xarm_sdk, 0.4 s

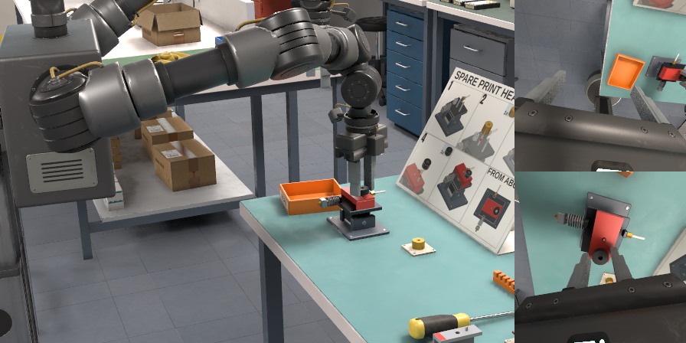R 623 -92 98, 0 0 -100, 84 55 0, 34. L 620 204 260, 0 0 -100, 0 -100 0, 110. Camera 97 -1634 712, 19 92 -33, 98 -21 -5
right.set_servo_cartesian([623.0, -92.1, 98.4, 179.8, 0.0, 123.1])
right.set_gripper_position(265)
left.set_servo_cartesian([619.6, 204.1, 260.3, 180.0, 0.0, 0.0])
left.set_gripper_position(850)

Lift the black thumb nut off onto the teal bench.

right.set_servo_cartesian([623.2, -92.1, 97.7, 179.8, 0.0, 66.7])
left.set_servo_cartesian([619.3, 204.1, 260.4, 180.0, 0.0, 0.0])
